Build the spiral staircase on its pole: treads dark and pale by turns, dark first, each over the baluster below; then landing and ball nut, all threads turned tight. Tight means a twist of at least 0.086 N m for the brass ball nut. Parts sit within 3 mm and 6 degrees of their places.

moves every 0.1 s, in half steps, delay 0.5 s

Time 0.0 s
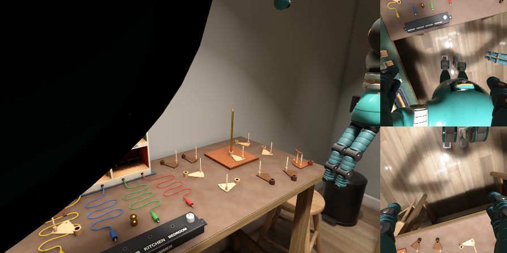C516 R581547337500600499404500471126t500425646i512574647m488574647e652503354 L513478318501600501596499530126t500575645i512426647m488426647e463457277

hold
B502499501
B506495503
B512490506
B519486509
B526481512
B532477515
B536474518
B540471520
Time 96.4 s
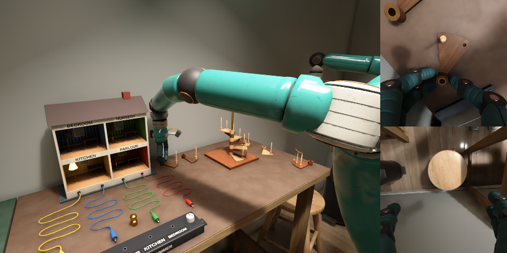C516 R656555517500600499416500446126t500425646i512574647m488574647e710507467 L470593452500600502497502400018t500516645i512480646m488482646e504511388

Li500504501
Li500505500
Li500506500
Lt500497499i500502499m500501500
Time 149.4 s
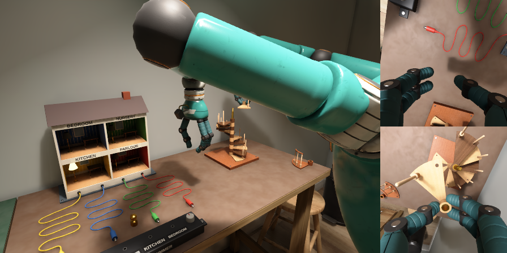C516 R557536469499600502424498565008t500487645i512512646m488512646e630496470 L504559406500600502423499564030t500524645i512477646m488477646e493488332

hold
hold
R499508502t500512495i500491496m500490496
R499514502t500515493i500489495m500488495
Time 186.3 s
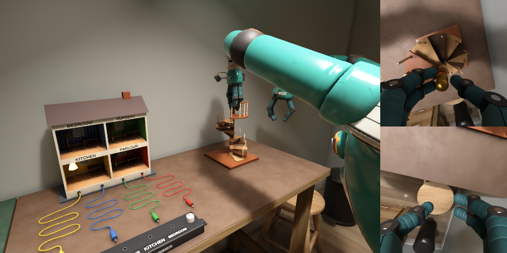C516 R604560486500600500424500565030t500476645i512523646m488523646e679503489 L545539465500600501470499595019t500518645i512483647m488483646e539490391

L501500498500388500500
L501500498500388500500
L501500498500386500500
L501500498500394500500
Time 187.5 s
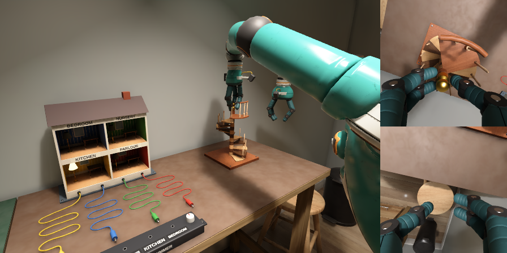C516 R604560486500600500424500565030t500476645i512523646m488523646e679503489 L545539465500600501442501419019t500518645i512483647m488483646e542483390

L500500500500500500500t500496500i500505500
L500500500500506500500t500501500i500505500m500505500
L500500500500524500500t500497499i500502499m500502499
L499502502500548500500t500492496i500506497m500505497
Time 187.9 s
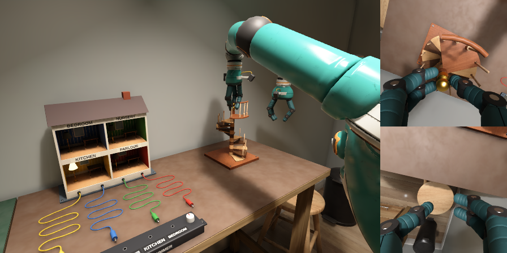C516 R604560486500600500424500565030t500476645i512523646m488523646e679503489 L545539464501600501443501418014t500516645i512485647m488485646e541483389

L498502501500576500500t500486494i500508495m500508496
L499500502500598500500i500509496
L499500502500608500500
L501500502502612501500
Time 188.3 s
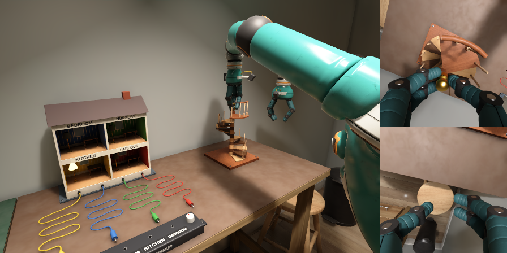C516 R604560486500600500424500565030t500476645i512523646m488523646e679503489 L545539464501600501443501418009t500514646i512489647m488488647e542483389

L501498502502612501500
L501500502500612500500e501506504
L501500502500610500500
L503498503500610500500
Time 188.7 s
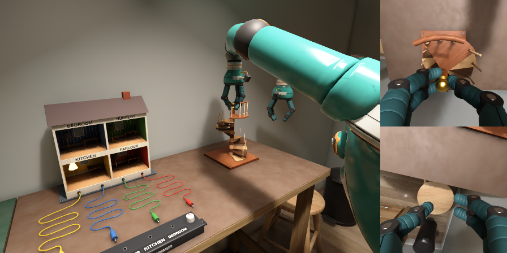C516 R604560486500600500424500565030t500476645i512523646m488523646e679503489 L545539465501600501409501458006t500513645i512490646m488489646e540485390

L504500501500612500500
L504500501500612500500
L504500501500610500500
L504500501500612500500
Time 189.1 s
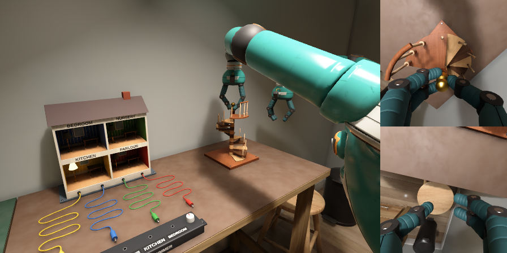C516 R604560486500600500424500565030t500476645i512523646m488523646e679503489 L545539465501600501408500539006t500513645i512490646m488489646e539487390

L504498499500612500500
L504500499500610500500
L502500499500610500500
L502498499502612501500
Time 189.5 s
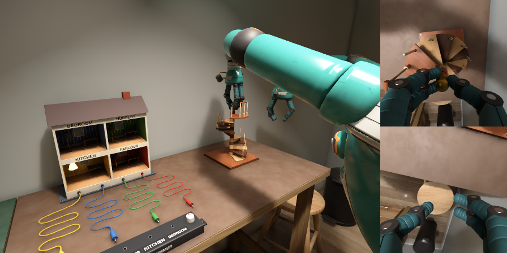C516 R604560486500600500424500565030t500476645i512523646m488523646e679503489 L545539465500600501467499594006t500513645i512490646m488489646e539490391

L502500499500612500500
L502500499500612500500
L501500498500612500500
L501500498500612500500e495500494
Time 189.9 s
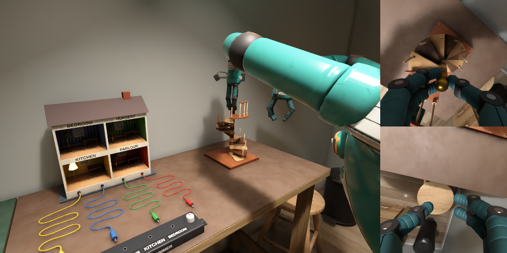C516 R604560486500600500424500565030t500476645i512523646m488523646e679503489 L545539465500600501547499588006t500512645i512489646m488489646e538492391

L501498498500610500500
L499498498500610500500
L499500498500612500500
L498500499500612500500
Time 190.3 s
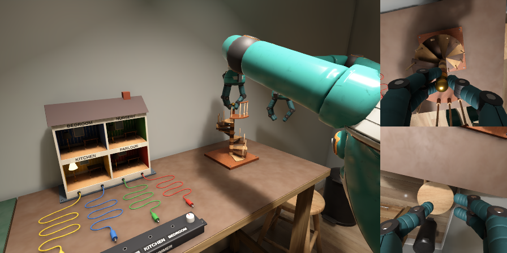C516 R604560486500600500424500565030t500476645i512523646m488523646e679503489 L546540465500600501597500524006t500512645i512489646m488489646e537494391

L498500499500610500500
L498500499500602500500
L500500500500566500500
hold
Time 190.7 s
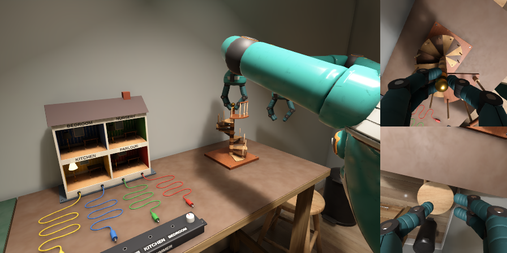C516 R604560486500600500424500565030t500476645i512523646m488523646e679503489 L546540464500600501583501445006t500512645i512489646m488489646e535494391

L499498502500504500500
hold
hold
L500500500500502500500t500491496i500507497m500506498
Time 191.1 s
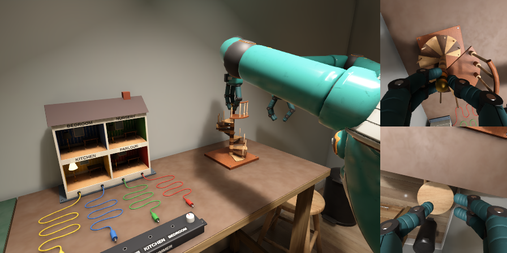C516 R604560486500600500424500565030t500476645i512523646m488523646e679503489 L545540464501600501518501402006t500512645i512489646m488489646e535496391

Lt500497499i500502499m500502499
L500500500500494500500t500501500i500499500m500499500
L502500501500478500500t500502500i500498500m500498500
L502500501500440500500t500503500i500497500m500497500
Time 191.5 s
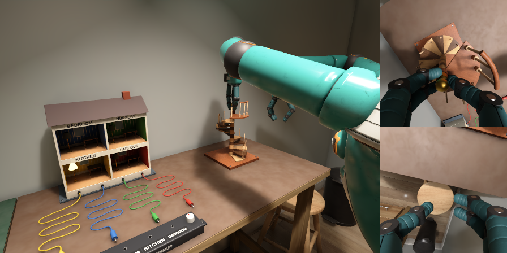C516 R604560486500600500424500565030t500476645i512523646m488523646e679503489 L545540464501600501507501400006t500513645i512490646m488489646e535496391

L502500501500406500500t500503500i500496500m500496500
L502500501500390500500t500503500
L501500502500388500500t500501500
L501500502500386500500i500498500
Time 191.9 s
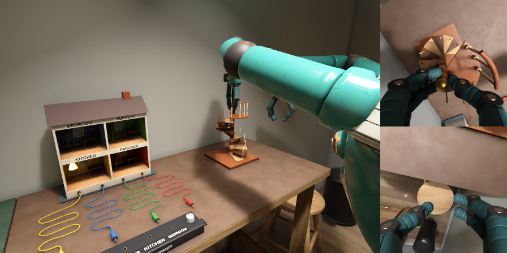C516 R604560486500600500424500565030t500476645i512523646m488523646e679503489 L545540464501600501508501400008t500514645i512489647m488488646e534496391

L501500502500386500500t500501500i500498500m500499500e508486500
L499500502500386500500
L499498502500386500500
L499500502501386498500
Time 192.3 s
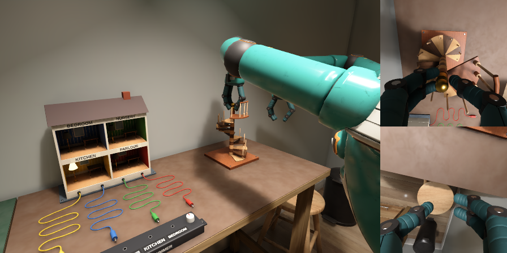C516 R604560486500600500424500565030t500476645i512523646m488523646e679503489 L546540464500600501563501422015t500517645i512485647m488484646e535495391

L499500502501388498500
L499500502500388500500
L500500500500386500500
L498500499500386500500
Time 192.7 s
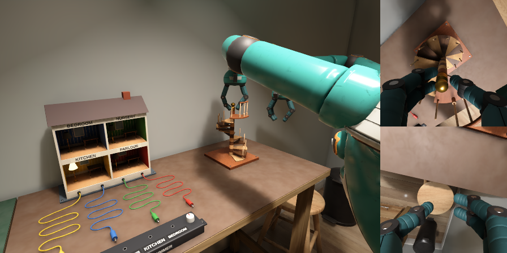C516 R604560486500600500424500565030t500476645i512523646m488523646e679503489 L546540465500600501600500496018t500518645i512483647m488483646e536493391

L498500501500386500500
L498500501500386500500
L498500499500388500500
L498500499500388500500e507484498
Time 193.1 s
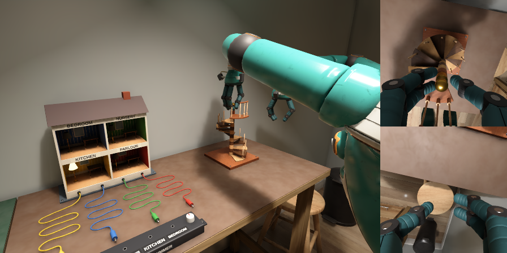C516 R604560486500600500424500565030t500476645i512523646m488523646e679503489 L546539465500600501569499572018t500518645i512483647m488483646e537492391

L499500498498386499500
L499500498500386500500
L500502500500386500500
L498498499500386500500
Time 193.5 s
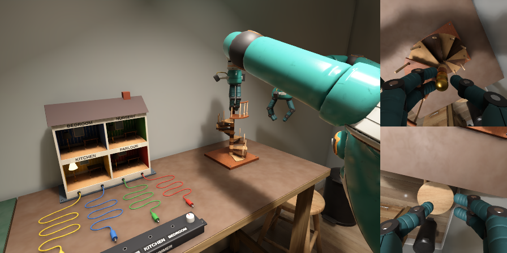C516 R604560486500600500424500565030t500476645i512523646m488523646e679503489 L545540465500600501491499600018t500518645i512483647m488483646e538491391

L501500498500386500500
L501500498500386500500
L501500498500388500500
L501498498500386500500
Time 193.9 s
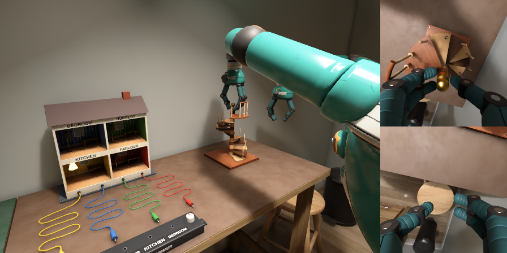C516 R604560486500600500424500565030t500476645i512523646m488523646e679502489 L545540465500600501419500559018t500518645i512483647m488483646e539488390

L501500498500394500500
L501500498500434500500
L500500500500476500500
hold
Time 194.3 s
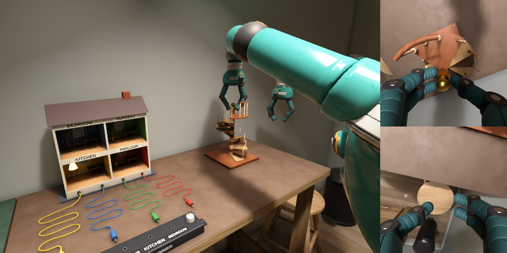C516 R604560486500600500424500565030t500476645i512523646m488523646e679502489 L545540465500600501402500478018t500518645i512483647m488483646e540486390

L500500500
Lt500496500i500504500m500503500
L500500500501498498500t500495500i500505500m500504500
Li500505500m500504500
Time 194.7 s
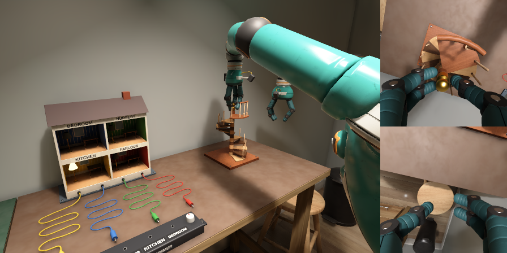C516 R604560486500600500424500565030t500476645i512523646m488523646e679502489 L545539464500600501440501420018t500518645i512483647m488483646e541483389

L500500500502496501500t500495500i500505500m500504500
L500500500502496501500t500501500i500505500m500504500
Lt500501500i500505500m500504500
L500502500500506500500i500500499m500502500
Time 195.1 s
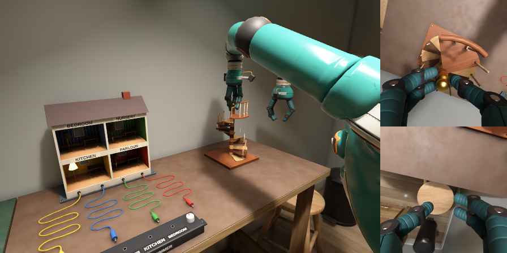C516 R604560486500600500424500565030t500476645i512523646m488523646e679502489 L545539464500600501442501419016t500517645i512484647m488484646e541483389

L500502500498526499500t500493498i500503498m500502499
L498500499498548499500t500487496i500506497m500505498
L500500500500574500500t500486495i500509497m500507497
L499500502502598501500t500490496i500507497m500505497
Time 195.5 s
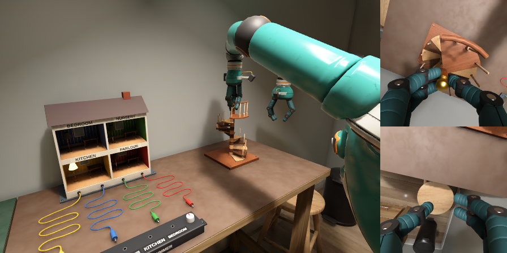C516 R604560486500600500424500565030t500476645i512523646m488523646e679502489 L545539465501600502444502417009t500515646i512489647m488488647e541483389

L501500502500608500500t500491496e499510504
L501500502500612500500t500490496i500508497m500506498
L501500502500612500500t500489495i500509497m500508497
L501500502500612500500t500487494i500510496
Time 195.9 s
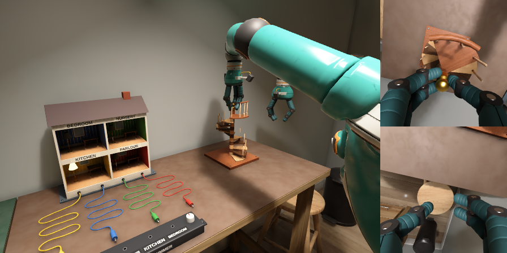C516 R604560486500600500424500565030t500476645i512523646m488523646e679502489 L545539464501600501424501434007t500513645i512489646m488489646e541484389

L503500503500612500500
L503500503502612501500m500508497
L504500501502610501500
L504500501500612500500
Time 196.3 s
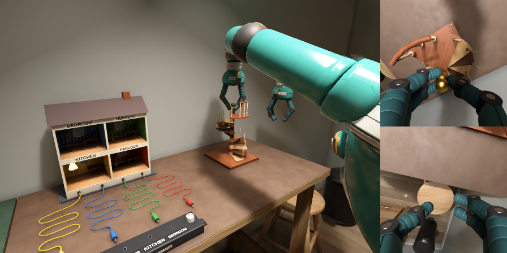C516 R604560486500600500424500565030t500476645i512523646m488523646e679503489 L545540465501600501400501509006t500513645i512490646m488489646e539486390

L504500501500612500500
L504500501500612500500
L504500499500610500500e498504499
L504500499500610500500
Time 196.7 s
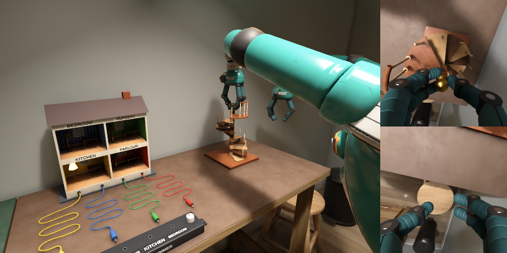C516 R604560486500600500424500565030t500476645i512523646m488523646e679503489 L545540465501600501440500580006t500512645i512490646m488489646e539489391

L502500499500612500500
L502500499500612500500
L502500499500612500500
L502500499500610500500
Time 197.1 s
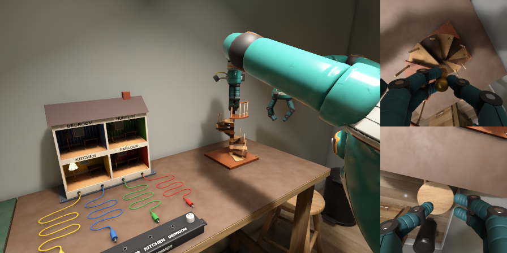C516 R604560486500600500424500565030t500476645i512523646m488523646e679503489 L545540465500600501518499598006t500512645i512490646m488489646e538491391

L501500498500612500500
L501500498500610500500
L501500498500612500500t500490496i500509497
L499500498501612498500t500488495i500510496m500509496
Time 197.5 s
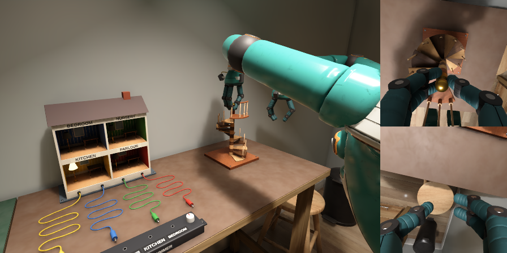C516 R604560486500600500424500565030t500476645i512523646m488523646e679503489 L546540465500600501585500553006t500512645i512490646m488489646e537493391

L498500499501610498500t500490496i500509497m500508497
L498500499500610500500t500488495i500510496m500509496
L498500499500612500500t500490496i500508497m500507498e500500500
L498500499500604500500t500488495i500509496m500508497
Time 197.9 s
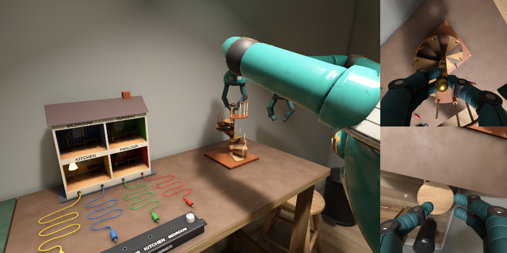C516 R604560486500600500424500565030t500476645i512523646m488523646e679503489 L546540465500600501596501473006t500512645i512490646m488489646e536494391

L500500500500564500500t500490495m500507497
L500500500500522500500t500491496i500507497m500506497
L500500500500504500500m500506498
Li500506498m500505498
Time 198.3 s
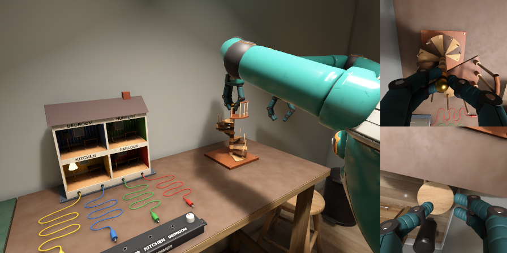C516 R604560486500600500424500565030t500476645i512523646m488523646e679503489 L545540464501600501545501411006t500513645i512490646m488489646e535496391

Lt500493497i500505498m500504498
L500500500500502500500t500498499i500502499m500502499
Lt500501500i500499500m500499500
L502500501500494500500t500502500i500498500m500498500
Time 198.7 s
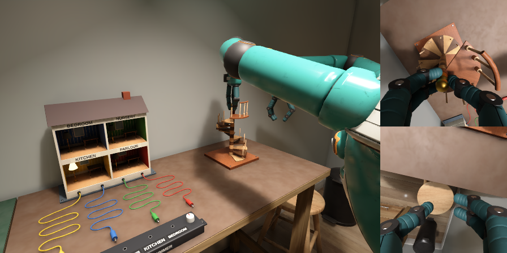C516 R604560486500600500424500565030t500476645i512523646m488523646e679503489 L545540464501600501507501400006t500513645i512490646m488489646e535496391

L502500501500478500500t500503500i500497500m500497500
L502500501500442500500t500504500i500496500m500496500
L502500501500406500500
L502500501500390500500
L501498502500388500500i500498500
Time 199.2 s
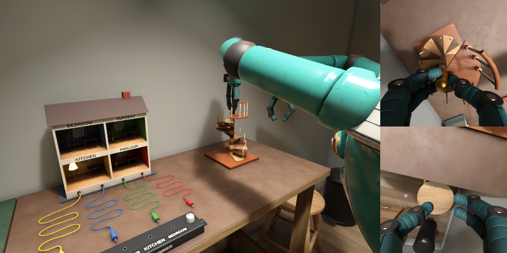C516 R604560486500600500424500565030t500476645i512523646m488523646e679503489 L545540464501600501506501400008t500514645i512489647m488488646e534496391

L499500502500386500500i500498500m500499500
L501500502500386500500
L499500502500386500500
L499500502500386500500m500499500
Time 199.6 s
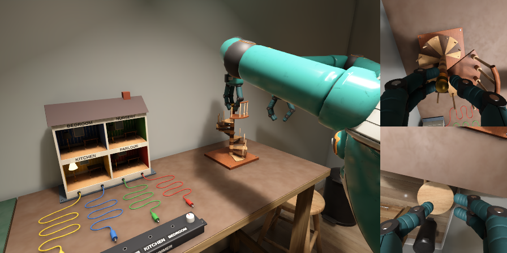C516 R604560486500600500424500565030t500476645i512523646m488523646e679503489 L546540464501600501545501411016t500518646i512485647m488485646e535496391

L499500502500386500500e506490500
L499500502500386500500
L499500502500386500500
L500502500500386500500
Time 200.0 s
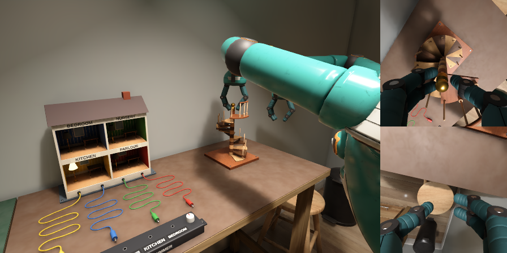C516 R604560486500600500424500565030t500476645i512523646m488523646e679503489 L546540465500600501597500475018t500519646i512483647m488483646e536495391

L500500500500386500500
L498500501500386500500
L498500501500386500500e507488498
L498500499500388500500
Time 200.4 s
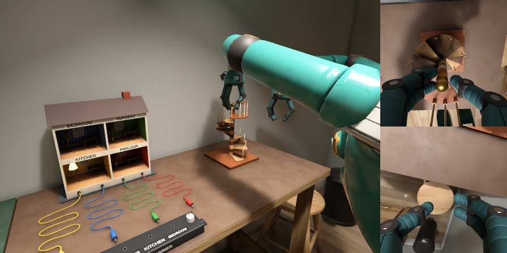C516 R604560486500600500424500565030t500476645i512523646m488523646e679502489 L546540465500600501583500556019t500519646i512483647m488483646e537493391

L498498499500386500500
L498500499500386500500
L499500498500386500500
L499500498500386500500
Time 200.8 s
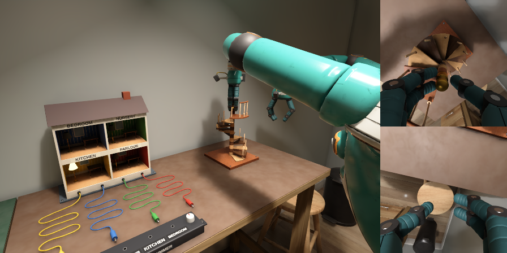C516 R604560486500600500424500565030t500476645i512523646m488523646e679503489 L545540465500600501512499599019t500519646i512483647m488483646e538492391

L499500498500388500500
L499500498500388500500
L501500498500386500500e508482494
L501500498500386500500
